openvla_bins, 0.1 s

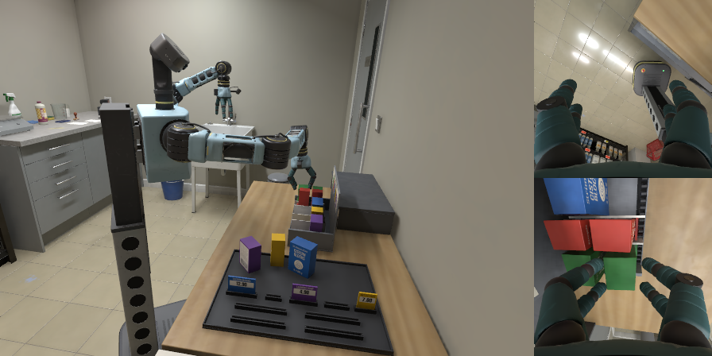R 151 30 1242, 10 94 32, -98 4 19, 47, tips 18 -32 131, 19 31 131, -19 31 131, -19 -31 131. L -222 -329 1501, -4 94 34, 42 33 -85, 112, tips 19 66 131, 19 -66 131, -19 -66 131, -19 66 131. Base. Camera 1431, 4 -94 -34

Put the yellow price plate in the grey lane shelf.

127 122 114 128 120 126 108 128 128 128 128 128 128 128 128 128 128 128 128 128 128 128 128 128 128 255 128 128 128 128 128 128 128 128 128 128 128 128 128 128 128
